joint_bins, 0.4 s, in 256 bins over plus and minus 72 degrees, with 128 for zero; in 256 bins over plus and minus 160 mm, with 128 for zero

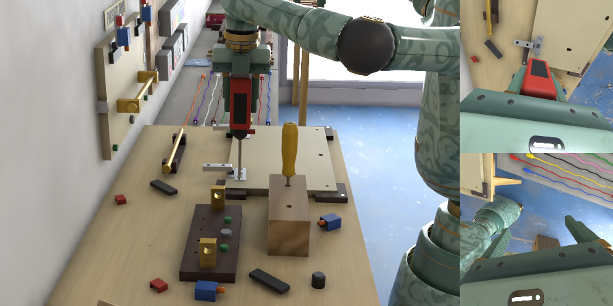R joints 124 65 -86 105 -130 146 -48, 437 -345 281, -1 1 -100, 57 -82 -1, 110. L joints 112 44 -92 89 -122 118 -80, 547 257 183, 1 0 -100, -100 -9 -1, 42. Torso joints 269. Base. Camera 390 1494 593, 13 -92 -38, -99 -14 0

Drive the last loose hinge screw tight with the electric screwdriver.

128 128 128 128 128 128 128 255 128 128 128 128 128 128 128 73 128 128 128 128
